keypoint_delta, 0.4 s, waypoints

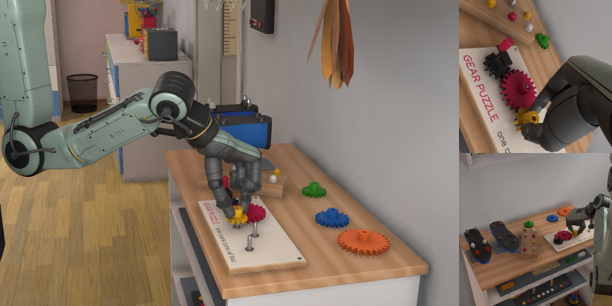R 18 453 1029, 15 97 -18, 75 1 67, 6, tips 19 39 148, 21 74 150, 8 54 76, -14 52 67. Base. Camera 508, 0 32 95, 100 -1 0

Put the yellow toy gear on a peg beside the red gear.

R500509500504500504495500496t501512496i502487496m500500500r500500500 B500500500
